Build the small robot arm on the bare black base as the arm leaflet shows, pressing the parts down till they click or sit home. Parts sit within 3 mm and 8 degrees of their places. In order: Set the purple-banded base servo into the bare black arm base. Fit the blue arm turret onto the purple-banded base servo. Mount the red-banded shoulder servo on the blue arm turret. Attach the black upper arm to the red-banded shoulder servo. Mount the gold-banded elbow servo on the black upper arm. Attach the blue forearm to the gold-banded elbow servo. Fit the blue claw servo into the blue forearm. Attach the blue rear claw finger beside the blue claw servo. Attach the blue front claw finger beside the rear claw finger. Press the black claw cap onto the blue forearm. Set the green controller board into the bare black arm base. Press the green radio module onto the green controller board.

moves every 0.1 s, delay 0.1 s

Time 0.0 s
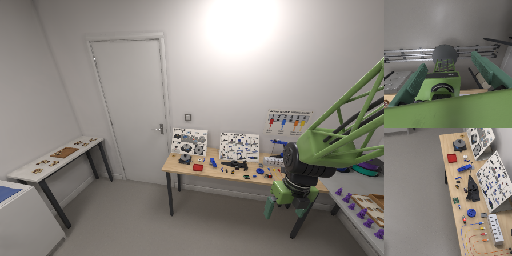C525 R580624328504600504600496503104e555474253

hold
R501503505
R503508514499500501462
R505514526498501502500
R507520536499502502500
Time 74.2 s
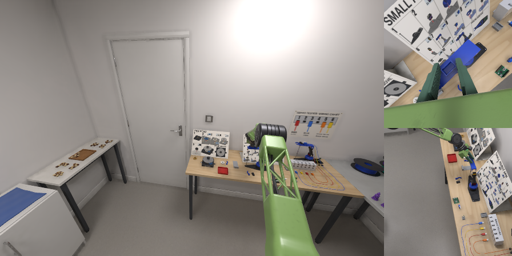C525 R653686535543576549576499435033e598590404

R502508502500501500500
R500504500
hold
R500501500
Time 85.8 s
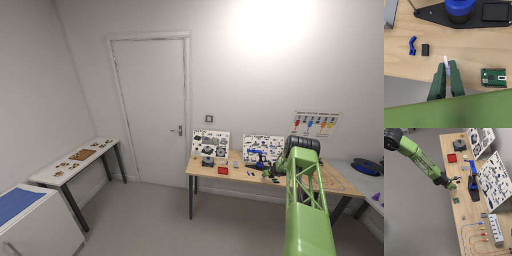C525 R663738494490581558598499518011e634599393

R494511501501490501500
R498509500
R500504500500499500500
R500501500500499500500
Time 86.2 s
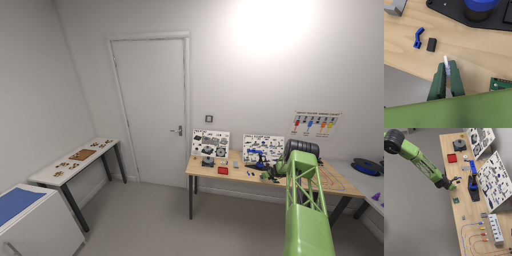C525 R660743495480580556594500533011e635604393

hold
hold
R501502501
R501504501
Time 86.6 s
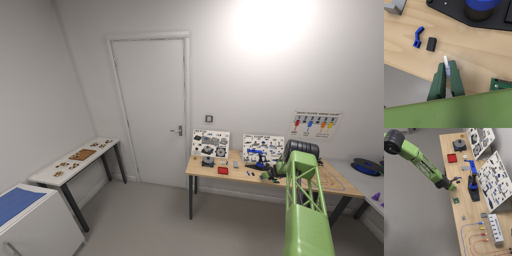C525 R660743495480580556594500534011e636605393

R500505501501501500500
R500504500
R500503500500500500500
hold
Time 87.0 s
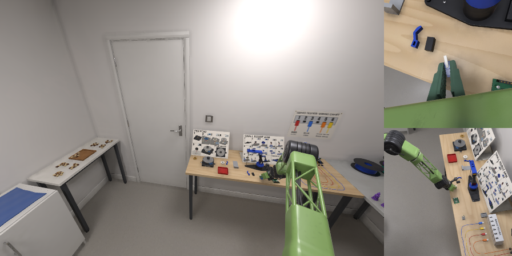C525 R660745495480580557594500533011e636607394

hold
R500501500500500500514
R500501500500500500508
hold
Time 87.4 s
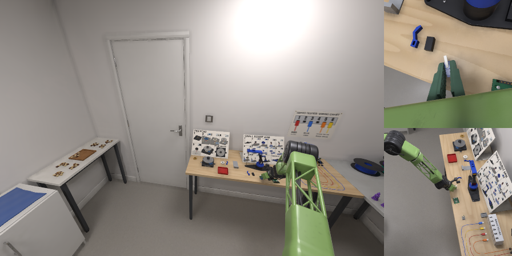C525 R660745495480580557594500534016e636607394

hold
R500499500
R500499499
R500499499
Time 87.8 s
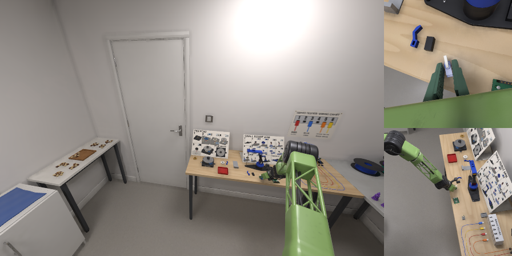C525 R660745495480580557594500534019e636607394

hold
hold
R500497500
R500493500
R500488500
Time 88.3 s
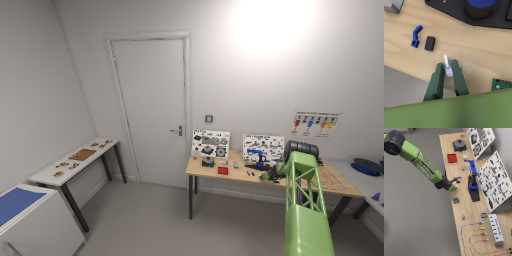C525 R660744495480580557594500534019e636606393

R501485500500502500500
R501488500499508500500
R500493500498515500500
R499497499497517501500
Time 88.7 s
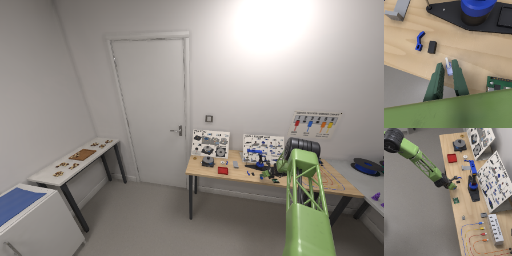C525 R660739495483580558596500528019e634601393

R500497499497518501500
R500498499497518500500
R499499499497518500540
R499499498497518500540
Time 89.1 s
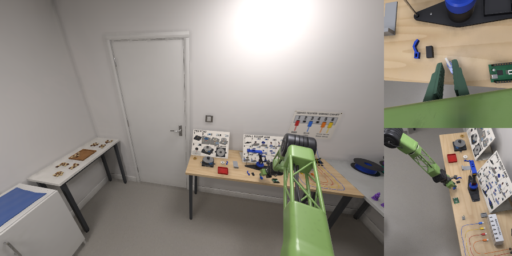C525 R660738495497582557600502502019e629596394

R500498498497518499540
R500498498498519499530
R499499497498519499500
R498499497498518499500
